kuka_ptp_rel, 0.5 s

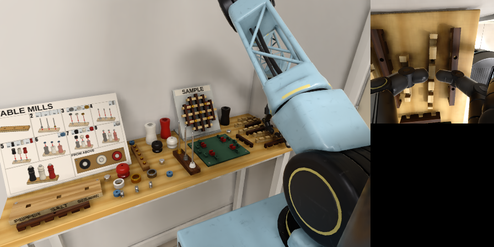R joints 7 54 -43 96 42 48 115, 621 -435 26, -4 -5 -100, -100 4 4, 12, tips 0 -19 158, 30 122 159, 0 16 160, -30 125 157. Torso joints 524. Base. Camera -74 313 547, 83 -34 -44, -38 -93 -1

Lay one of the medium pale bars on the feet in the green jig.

PTP_REL {A1 0.10, A2 0.38, A3 0.27, A4 -0.10, A5 0.22, A6 -0.29, A7 -0.02}
